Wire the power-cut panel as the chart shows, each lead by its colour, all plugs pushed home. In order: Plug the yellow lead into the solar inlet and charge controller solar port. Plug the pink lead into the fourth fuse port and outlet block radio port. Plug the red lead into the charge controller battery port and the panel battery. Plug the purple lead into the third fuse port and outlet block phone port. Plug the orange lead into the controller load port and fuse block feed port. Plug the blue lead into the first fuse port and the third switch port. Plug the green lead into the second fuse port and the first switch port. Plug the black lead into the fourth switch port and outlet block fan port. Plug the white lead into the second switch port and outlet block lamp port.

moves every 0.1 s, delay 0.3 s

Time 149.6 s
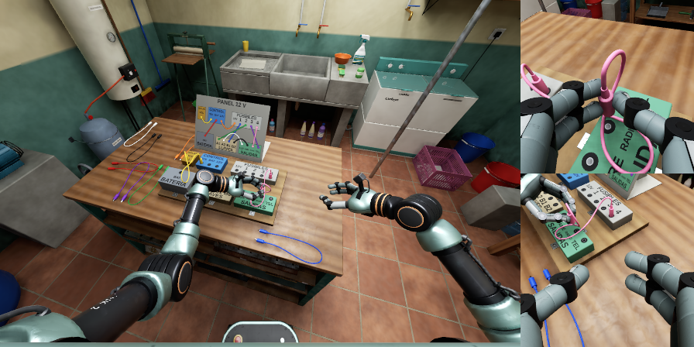C548 R555625338448558563577500564032t500475646i512524647m488524647e614609229 L499659366587544520516515402005t500512645i512490646m488489647e444619276 E500548

hold
hold
hold
hold
L499500499
L499502499
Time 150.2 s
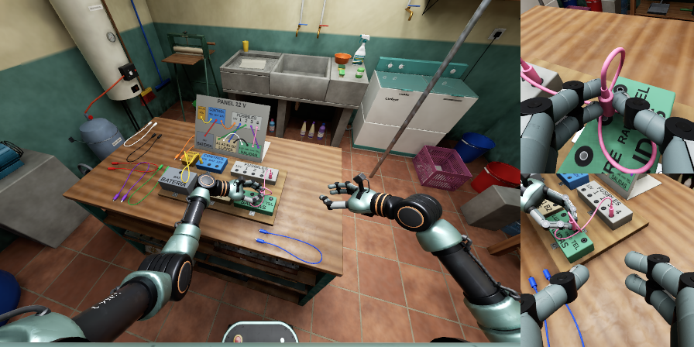C548 R555625338448557563577500564032t500475646i512524647m488524647e614609229 L499662366587545521515515402005t500512645i512490646m488489647e444619276 E500548

L499504499
L499504499499501499500
L499502499
L499499499500500500500
hold
hold
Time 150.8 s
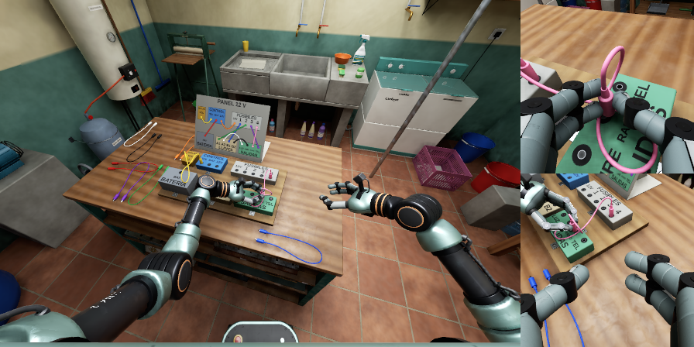C548 R555625338448557563577500564032t500475646i512524647m488524647e614609229 L499663366587544520515514402005t500512645i512490646m488489647e444618277 E500548

hold
hold
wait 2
L499498499
L498498503
L497498508501499500500
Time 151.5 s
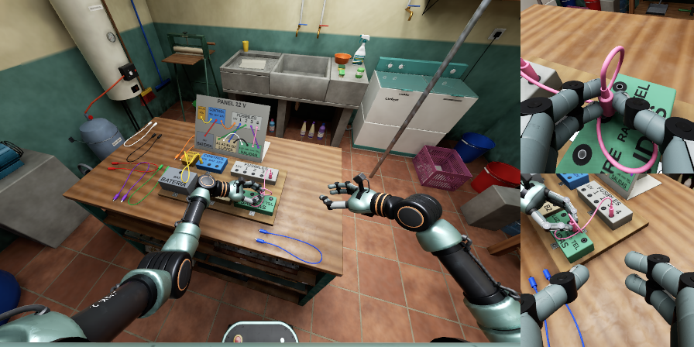C548 R555625338448557563577500564032t500475646i512524647m488524647e614609229 L499663366587545520515515402005t500512645i512490646m488489647e444619277 E500548

L496498511
L496499511500500500500
L495499511
L495498510
L497498506
L498497502
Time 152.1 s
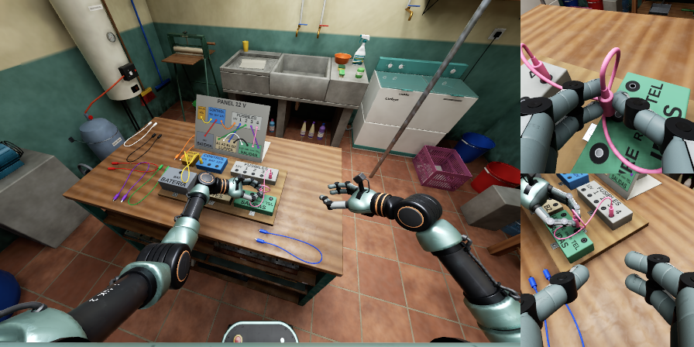C548 R555625338448557563577500564032t500475646i512524647m488524647e614609229 L498663371587545520515515402005t500512645i512490646m488489647e443614283 E500548

L499492499
L499485498
L502481492
L503477487
L503480483
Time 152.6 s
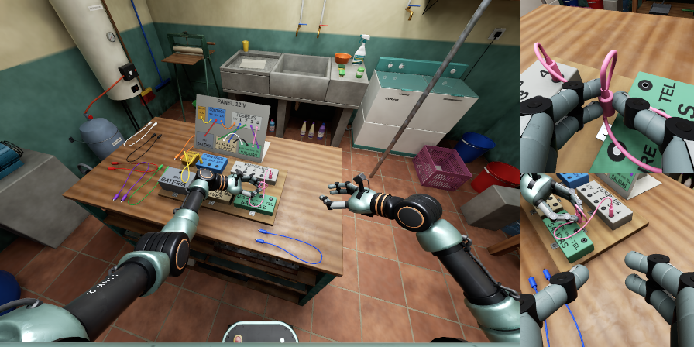C548 R555625338448558563577500564032t500475646i512524647m488524647e614609229 L497662374587545521515515402005t500512645i512490646m488489647e442612285 E500548

L503484484
L503491490
hold
hold
hold
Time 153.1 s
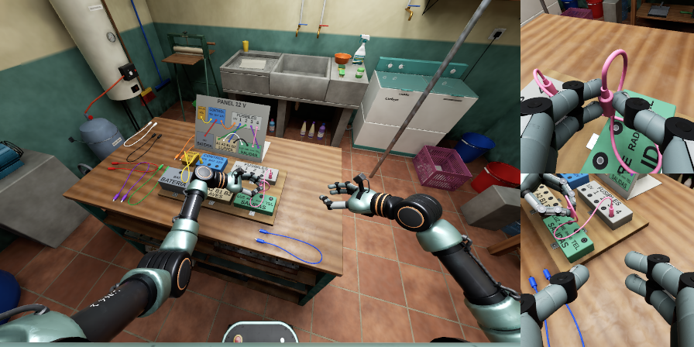C548 R555625338448557563577500564032t500475646i512524647m488524647e614609229 L498652368587545521516515402005t500512645i512490646m488489647e444619276 E500548

L498504501
L498510503
L498516506500500501500
L498519507
L498517504
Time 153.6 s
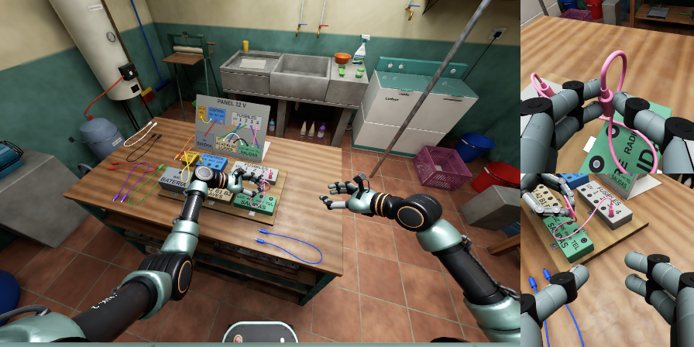C548 R555625338448557563577500564032t500475646i512524647m488524647e614609229 L498653368587545520515515402005t500512645i512490646m488489647e444618277 E500548

L498512501
L499505499
hold
L500499499500500501500
L499499499
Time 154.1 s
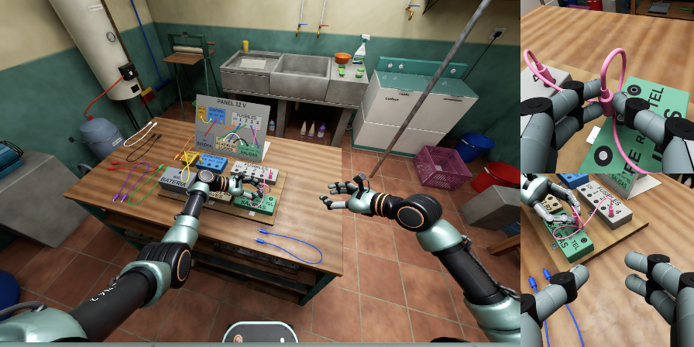C548 R555625338448558563577500564032t500475646i512524647m488524647e614609229 L498661370587545520515515402005t500512645i512490646m488489647e443615281 E500548

hold
hold
L500501498
L500504498
L500505498
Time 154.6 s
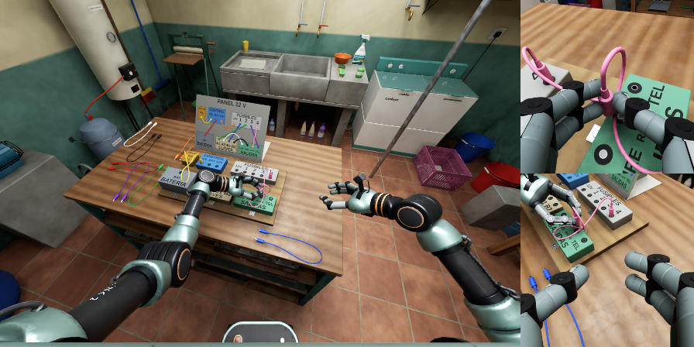C548 R555625338448558563577500564032t500475646i512524647m488524647e614609229 L498662371586546520515515402005t500512645i512490646m488489647e443615281 E500548

L499504499
L499499499
hold
hold
hold
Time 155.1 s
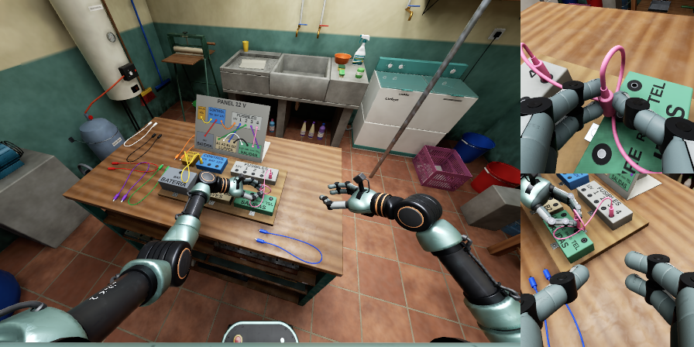C548 R555625338448557563577500564032t500475646i512524647m488524647e614609229 L498663371586546520515515402005t500512645i512490646m488489647e443615282 E500548

hold
hold
hold
L500498498500500499500
L500498493
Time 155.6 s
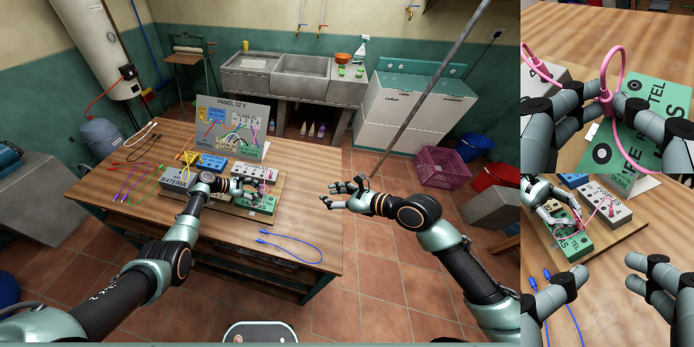C548 R555625338448557563577500564032t500475646i512524647m488524647e614609229 L498663371586546520515515402005t500512645i512490646m488489647e443615282 E500548

L501498488
L502498485
L502498484
L501499483
L501499485
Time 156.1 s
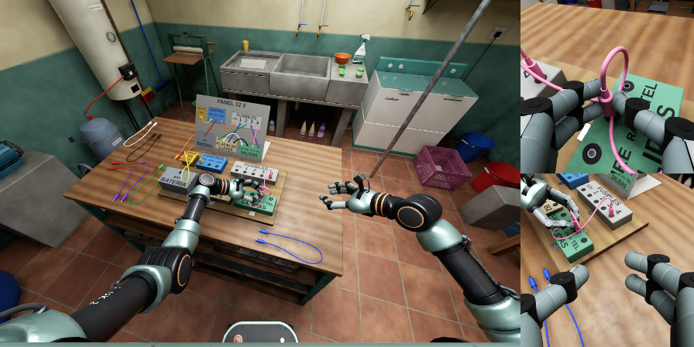C548 R555625338448558563577500564032t500475646i512524647m488524647e614609229 L499663367587546520515515402005t500512645i512490646m488489647e444618277 E500548

L500499490
L500498496
L499493499
L499486501
L498481505
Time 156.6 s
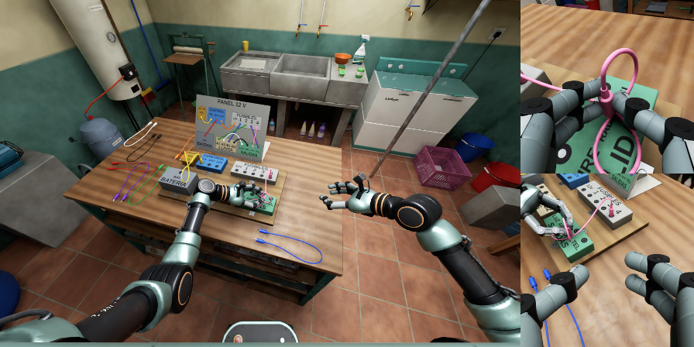C548 R555625338448557563577500564032t500475646i512524647m488524647e614609229 L500663361587546520515515402005t500512645i512490646m488489647e445622271 E500548

L498477510
L497479514
L497485513
L497491508
hold
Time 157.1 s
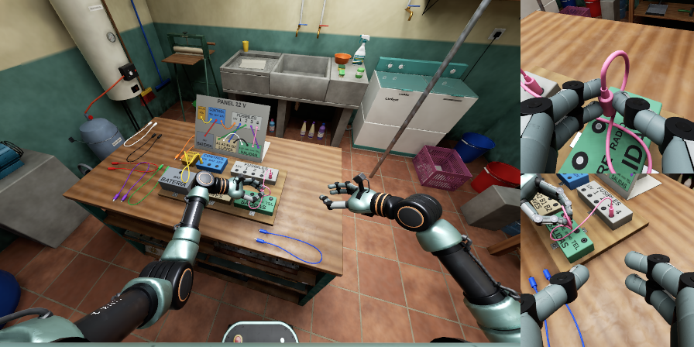C548 R555625338448557563577500564032t500475646i512524647m488524647e614609229 L499654365587546520515515402005t500512645i512490646m488489647e445621274 E500548

hold
hold
hold
L500505499501500500500
L499511500
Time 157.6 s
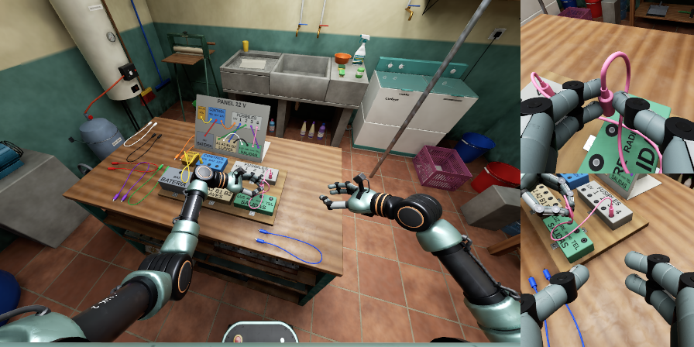C548 R555625338448557563577500564032t500475646i512524647m488524647e614609229 L498652367587546520515515402005t500512645i512490646m488489647e444619276 E500548

L499516499501500499500
L499518499
L499516499501500500500
L499510499
L499505499
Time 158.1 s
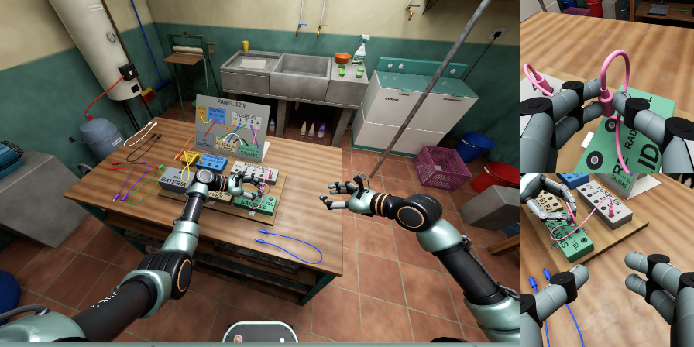C548 R555625338448558563577500564032t500475646i512524647m488524647e614609229 L499659367587545521515516402005t500512645i512490646m488489647e444619277 E500548

hold
hold
hold
L499500498
L499502498
L499504498
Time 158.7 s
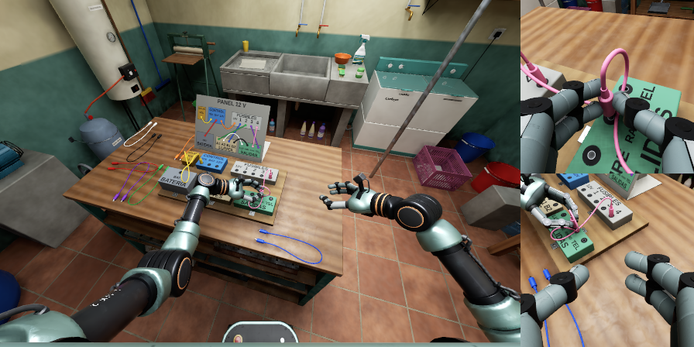C548 R555625338448557563577500564032t500475646i512524647m488524647e614609229 L498662368587545521515517403005t500512645i512490646m488489647e444618277 E500548

L499505499
L499505499
L499505498
L499506498499500500500
L499508498
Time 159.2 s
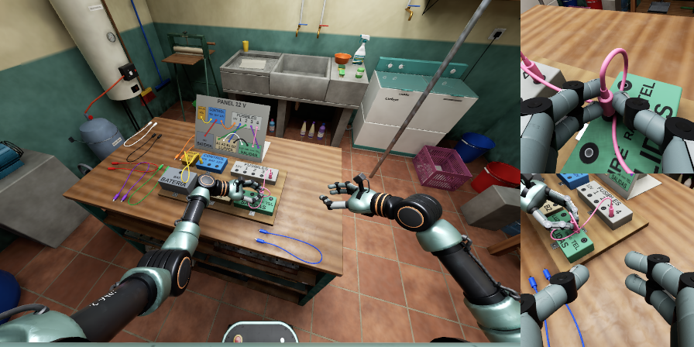C548 R555625338448557563577500564032t500475646i512524647m488524647e614609229 L498664368587545521515517403005t500512645i512490646m488489647e444618278 E500548

L499510497
L499511497
L499512497
L499512497
hold
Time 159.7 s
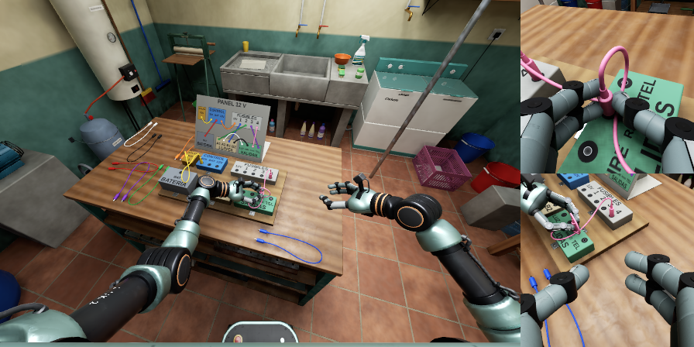C548 R555625338448557563577500564032t500475646i512524647m488524647e614609230 L498665368587544521515517403005t500512645i512490646m488489647e443617280 E500548

hold
hold
R500504503499498500500 L499504497499500500500t500484492i500514494
R501510506498496501500 L499500498500500500500t500491495i500507496m500507496
R500514509498493503500 L500499499t500503500i500497499m500497499
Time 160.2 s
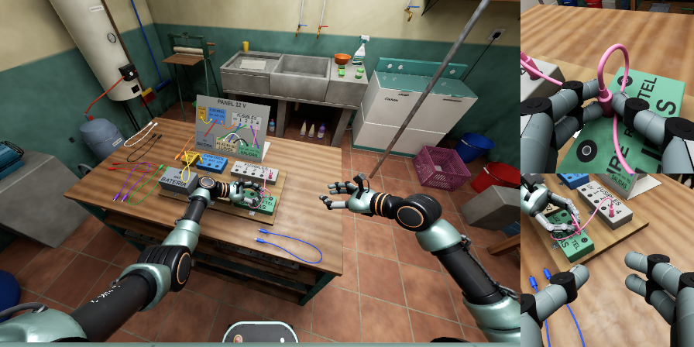C548 R555625338448557563577500564032t500475646i512524647m488524647e614610230 L498666369587544521515517403005t500511644i512490646m488489647e443617281 E500548

R498515510498490505500 Lt500509501i500491500m500491500
R495514510500489506500 Lt500510502i500490501m500490501
R492511508501489507500 L497498498t500509501i500490501m500491501
R491507507502489507500 L486490497t500504500i500496500m500496500
R490504507503490508500 L473480495500500499500t500501500i500499500m500499500
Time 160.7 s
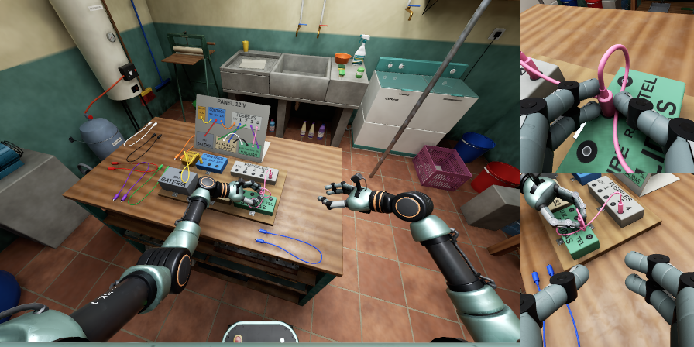C548 R554633342436555553567507574032t500475646i512524647m488524647e607615234 L499666367587544521515517403018t500518645i512483646m488483646e443617279 E500548

R489502506504491508500 L467465494t500499500i500501500m500501500
R488500505505491508500 L468453493500500501500
R489498505505492509500 L476451496500501508500
R490497505506493509500 L482459501499500516500t500504500i500496500m500496500
R490496506507493509500 L479475509497497526500t500513500i500487500m500487500
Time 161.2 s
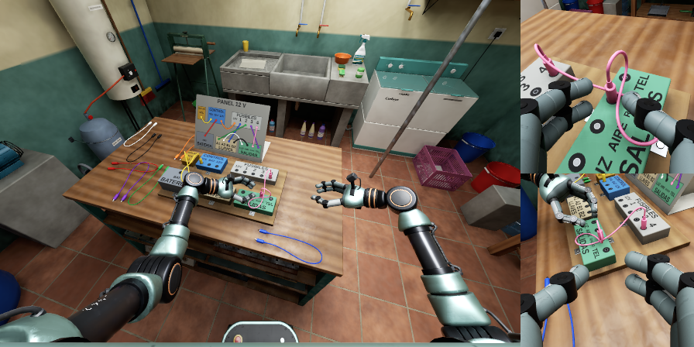C548 R549635346420541543551510586032t500475646i512524647m488524647e599620242 L486652366587544522516517403025t500522646i512479647m488480647e436621273 E500548

R490495506507494509500 L473492514496494532500t500517500i500483500m500482500
R489494505507494509500 L465495516496491535500t500514500
R489493505507495509500 L458493515496488535500
R490491504508496509500 L455486513496486534500m500497500
R491491504508496510500 L453480511497484533500
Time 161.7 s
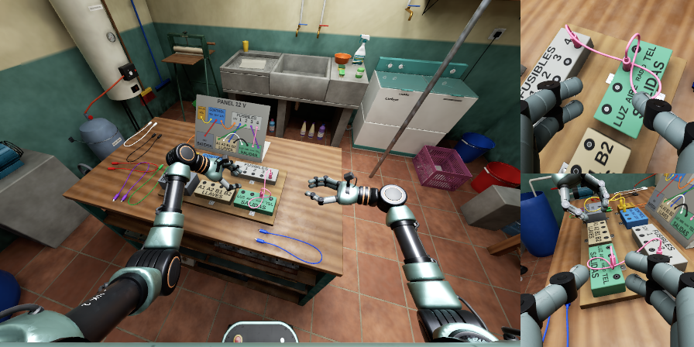C548 R543632349409522536538507592032t500475646i512524647m488524647e591623249 L472642371555580524515519403054t500536646i512466647m488465647e439617280 E500548

R493492503507497508500 L462479506498486526500
R495494502504498505500 L474484503499489518500
R497497500502499502500 L486491501499494509500
hold
R499499499 L499499498500500501500
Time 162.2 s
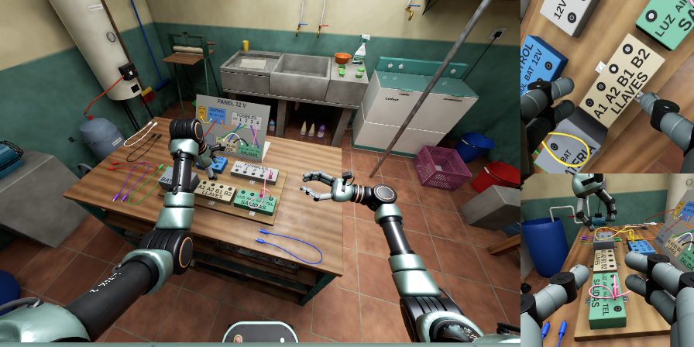C548 R539629352405505532532501595032t500475646i512524647m488524647e587623253 L452635376507596527527524407059t500539646i512463647m488462647e445611286 E500548

hold
hold
Li500499500
Lt500506501i500494501m500494501
Lt500517503i500483502m500483502
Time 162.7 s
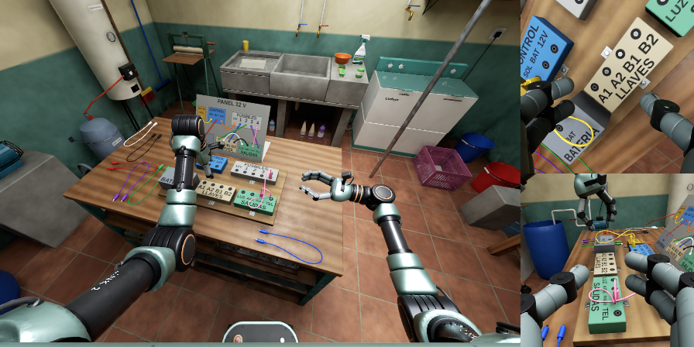C548 R539628352405504531531500595032t500475646i512524647m488524647e586624254 L449633376501596526529525408059t500539646i512463647m488462647e446609288 E500548

Lt500527502i500476502m500476502
Lt500530499i500470499m500470499
Li500478498m500478498
hold
Lt500504499
Lt500502499i500498499m500498499
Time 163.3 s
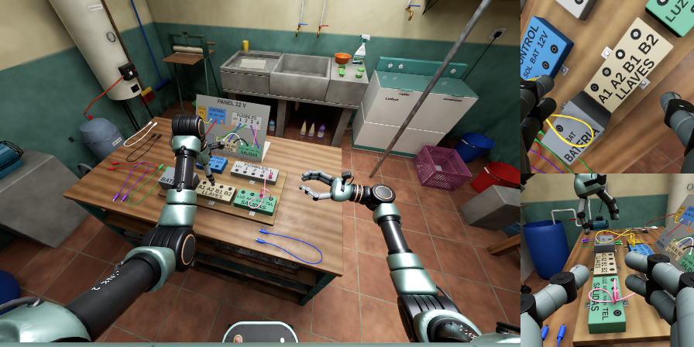C548 R539628352405504531531500595032t500475646i512524647m488524647e586623254 L449634376501596526529525408116t500568648i512435649m488435649e446609288 E500548

hold
B500503499
B501508498
B502514497
B503520497
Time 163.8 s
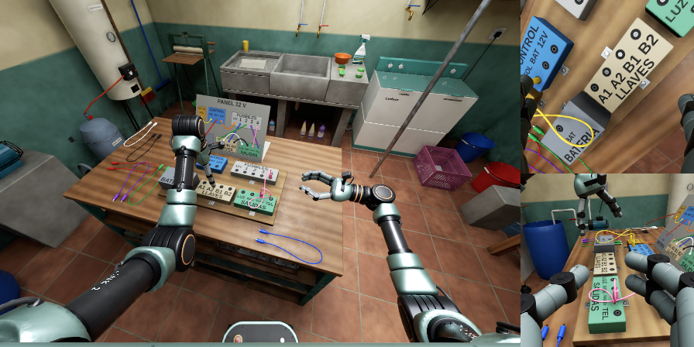C548 R539628352405504531531500595032t500475646i512524647m488524647e586623254 L449634376501596526529525408126t500575646i512427647m488426647e446609288 E500548

B504526495
B505532494
B506537493
L499499499 B506542492
B507546491
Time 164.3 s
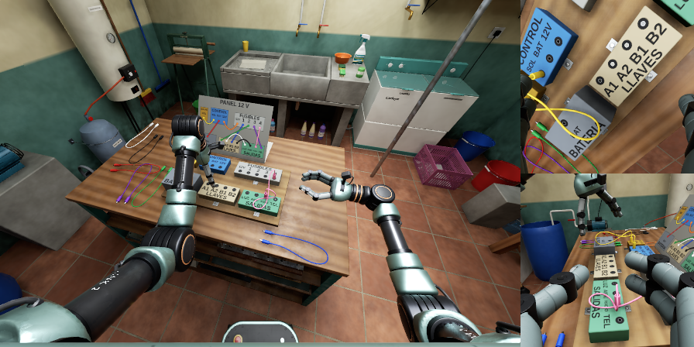C548 R538628352405504531531500595032t500475646i512524647m488524647e585624254 L449633376501596526529525408126t500575645i512426646m488426646e445609288 E500548

B507551490
B508555489
B509559489
B510563488
B510566487
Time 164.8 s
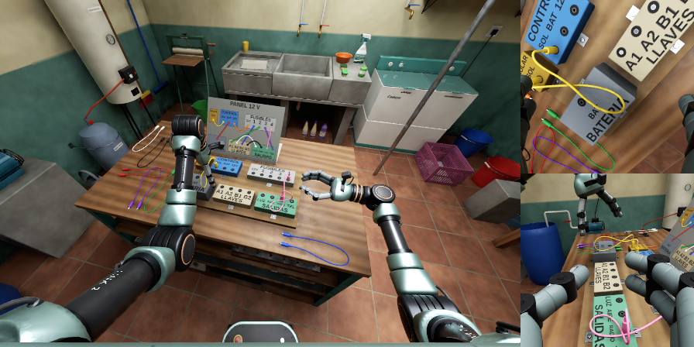C548 R538628352405504531531500595032t500475646i512524647m488524647e583624254 L449633376501596526529525408126t500575645i512426646m488426646e443609288 E500548

B511568486
B511570486
B511572486
B511574486
B512575486
